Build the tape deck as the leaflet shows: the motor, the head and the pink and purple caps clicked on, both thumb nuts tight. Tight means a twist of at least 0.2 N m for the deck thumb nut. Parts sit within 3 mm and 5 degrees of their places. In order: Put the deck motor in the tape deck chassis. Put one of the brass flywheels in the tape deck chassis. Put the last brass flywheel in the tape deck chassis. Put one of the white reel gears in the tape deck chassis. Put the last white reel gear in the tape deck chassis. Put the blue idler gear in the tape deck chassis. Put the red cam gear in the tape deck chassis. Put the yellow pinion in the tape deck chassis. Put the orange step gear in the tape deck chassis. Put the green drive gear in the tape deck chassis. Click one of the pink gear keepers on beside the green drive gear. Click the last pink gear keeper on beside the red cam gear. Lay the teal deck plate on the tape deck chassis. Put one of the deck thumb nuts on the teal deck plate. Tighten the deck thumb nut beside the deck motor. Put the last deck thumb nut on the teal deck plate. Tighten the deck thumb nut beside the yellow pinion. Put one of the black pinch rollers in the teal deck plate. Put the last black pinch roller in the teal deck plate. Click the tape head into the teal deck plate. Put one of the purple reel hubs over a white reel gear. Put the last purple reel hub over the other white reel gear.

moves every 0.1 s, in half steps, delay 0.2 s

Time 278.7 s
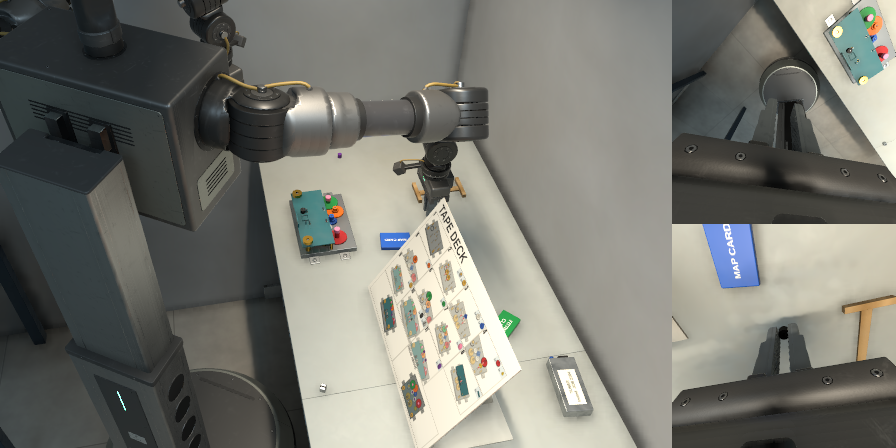C546 R551789545500600501481499598012e551681499 L431728562500600500574500433019e387633595

R377500488499496502500e490510522
R379498489499496502500e483518530
R380498487500496500500e478518541
R377498488500496500500
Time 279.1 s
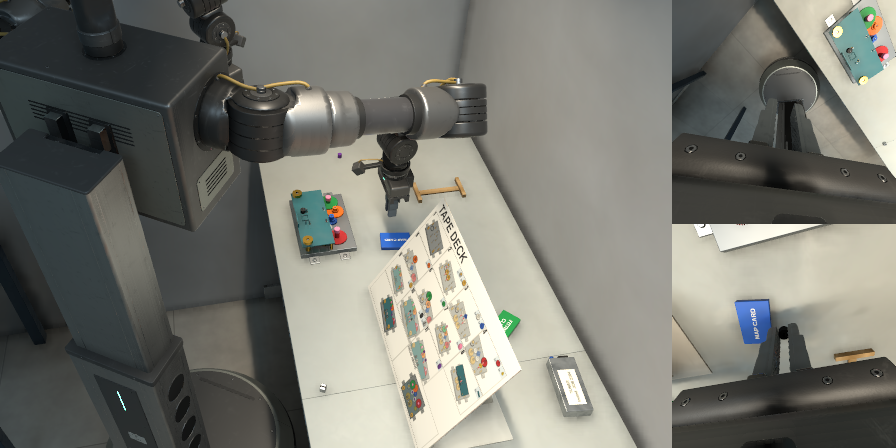C546 R523788543500600500478500598012e549681502 L431728562500600500574500433019e387633595

R380496487500496500500
R382496488499496502500
R382498488499496502500
R394498489500496500500
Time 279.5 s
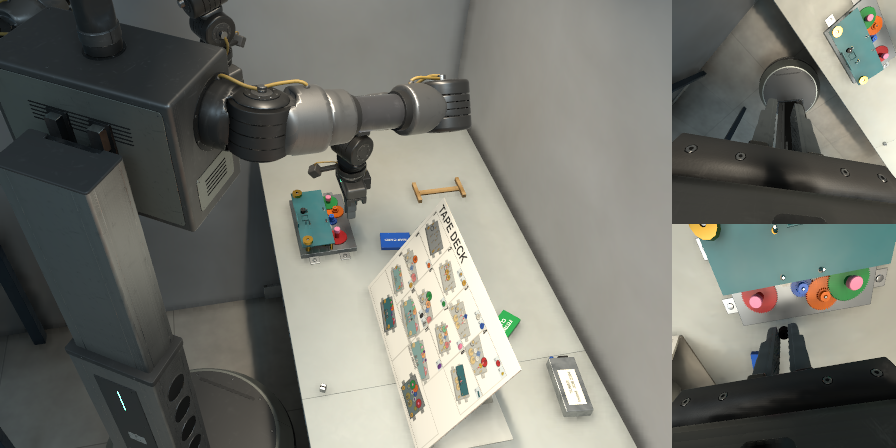C546 R501788540500600501476499597012e545684510 L431728562500600500574500433019e387633595

R411498491e445518564
R439498493498498499500
R462498495
R484500497
